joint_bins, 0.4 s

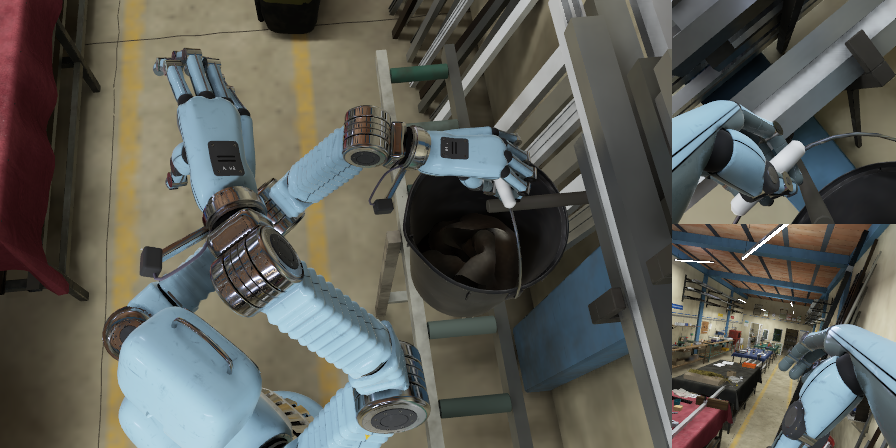R joints 139 41 -36 67 -79 74 -124, 257 155 2031, -9 64 -76, 68 60 42, 108, tips 16 23 126, 25 155 127, 7 155 127, -11 156 122, -28 156 103. L joints 100 12 -6 62 54 -81 0, 567 -169 1777, 21 -28 -94, -55 76 -35, 0, tips 16 -84 123, 24 -91 127, 6 -91 126, -11 -87 121, -28 -93 106. Torso joints 760. Camera 86 -255 2686, 28 25 -93, 64 -77 -2

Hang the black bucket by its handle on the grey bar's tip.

128 128 128 128 128 128 128 255 128 128 128 128 128 128 128 128 128 128 128 128 128 128 128 144 121 118 88 133 151 116 0 128 128 128 128 128 128 128 128 128 128 128 128 128 128 128 128
